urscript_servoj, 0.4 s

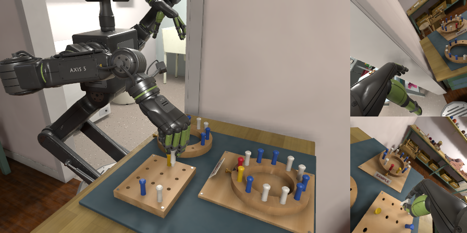R joints -28 95 37 92 81 -64 22, 468 -544 122, 0 0 -100, 96 -26 0, 0, tips 15 37 124, 16 59 125, 6 44 68, -10 40 60, -21 39 54. L joints 140 19 -80 114 107 -98 98, 295 -4 309, 0 0 -100, -100 0 0, 96, tips 15 12 123, 21 -106 124, 4 -106 125, -13 -107 122, -28 -104 102. Torso joints 284. Camera 599 -1012 441, -24 87 -43, 96 26 0
servoj([-0.4825, 1.6624, 0.6411, 1.6047, 1.4195, -1.1244, 0.3921]) # right
rq_move(255) # right
set_thumb([0.015, 0.037, 0.124]) # right
set_index([0.016, 0.059, 0.125]) # right
set_middle([0.006, 0.044, 0.068]) # right
set_ring([-0.010, 0.040, 0.060]) # right
set_little([-0.021, 0.039, 0.054]) # right
servoj([2.4420, 0.3253, -1.3891, 1.9941, 1.8739, -1.7083, 1.7099]) # left
rq_move(0) # left
set_thumb([0.015, 0.012, 0.123]) # left
set_index([0.021, -0.106, 0.124]) # left
set_middle([0.004, -0.106, 0.125]) # left
set_ring([-0.013, -0.107, 0.122]) # left
set_little([-0.028, -0.104, 0.102]) # left
set_torso([0.284])

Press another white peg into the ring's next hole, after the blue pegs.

servoj([-0.4874, 1.7540, 0.6215, 1.7977, 1.3658, -1.1240, 0.6735]) # right
set_thumb([0.016, 0.044, 0.122]) # right
set_index([0.017, 0.051, 0.123]) # right
set_middle([0.006, 0.044, 0.063]) # right
set_ring([-0.010, 0.041, 0.057]) # right
set_little([-0.021, 0.040, 0.052]) # right
